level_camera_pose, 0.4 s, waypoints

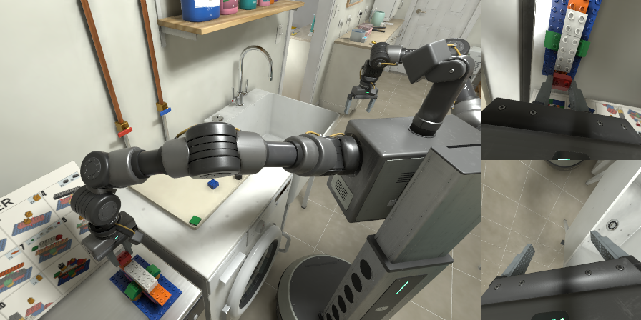R 608 591 1140, 0 100 0, -99 0 -15, 110. L -294 635 359, 0 100 0, -57 0 -82, 31. Base. Camera 733, 2 63 77, 100 -3 0
R652648535500600500401500485110 L427659340500600500443500418031 B500500500

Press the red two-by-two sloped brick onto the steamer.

L427663340500600500442500418000
